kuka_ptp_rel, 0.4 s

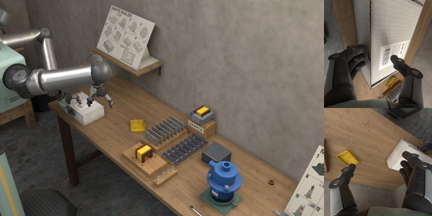R joints 111 52 -120 122 -62 -1 41, 480 -221 1006, 14 13 -98, -46 89 5, 109, tips 0 -65 145, 23 63 147, 0 63 147, -23 63 147. L joints 93 -5 -131 115 -69 -45 30, 450 15 879, 58 -1 -82, 82 -4 58, 62, tips 0 40 145, 23 -39 146, 0 -39 146, -23 -39 147. Torso joints 810. Base. Camera -492 -1600 2160, 60 55 -58, 69 -73 2

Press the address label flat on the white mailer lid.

R: PTP_REL {A1 0.01, A2 0.04, A3 0.00, A4 0.06, A5 -0.01, A6 -0.03, A7 0.01}
R: GRIP(109.8)
L: PTP_REL {A1 1.23, A2 0.27, A3 1.92, A4 2.18, A5 -2.12, A6 2.39, A7 2.12}
L: GRIP(61.1)
